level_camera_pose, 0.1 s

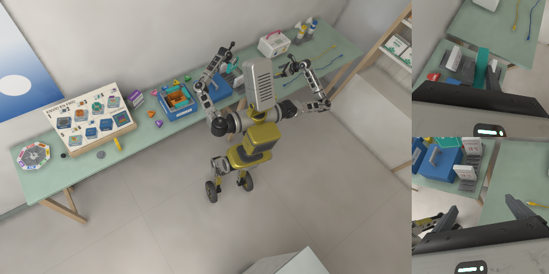R 614 1274 1257, -58 74 34, 51 0 86, 107. L 303 1268 1339, 48 74 47, 70 0 -71, 23. Base. Camera 1509, 7 87 48, 100 -8 0
R654818564442574534551500586107 L576817585548574547570500429023 B500500500

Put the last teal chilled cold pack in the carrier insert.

R653818564442574534551500586107 L564816578541574553579500439000
